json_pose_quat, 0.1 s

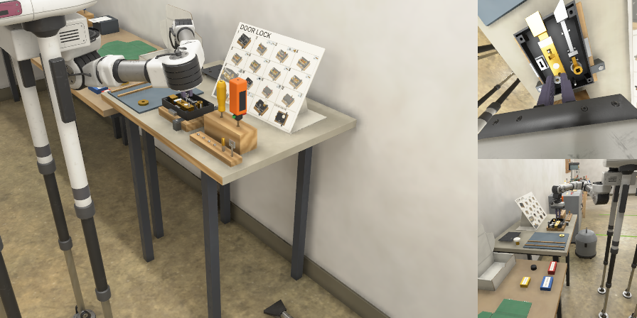R 584 -21 982, -1 0 -100, 99 -16 -1, 14. Base. Camera -283 -1424 1691, 53 68 -51, 79 -62 0
{"arm": {"position": [0.584, -0.021, 0.982], "rotation": [0.005, -0.763, -0.646, 0.002], "gripper": 0.014}, "base": [0.000, 0.000, 0.000]}

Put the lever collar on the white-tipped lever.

{"arm": {"position": [0.585, -0.030, 0.966], "rotation": [0.003, -0.770, -0.638, 0.004], "gripper": 0.000}}
